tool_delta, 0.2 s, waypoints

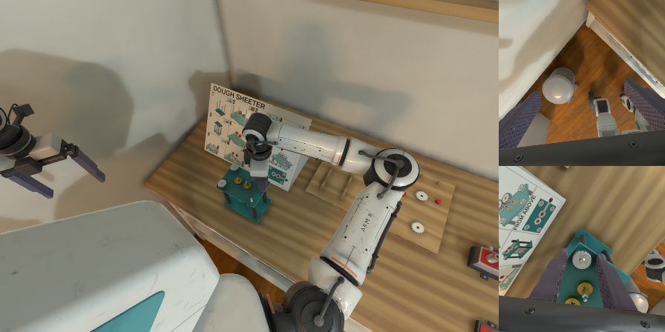R -27 717 403, 0 100 0, -9 0 -100, 43. L -523 542 322, 0 100 0, 95 0 30, 128. Base. Camera 890, -8 84 54, 100 10 0

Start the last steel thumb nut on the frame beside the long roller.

R500500499500500500500 B500500500
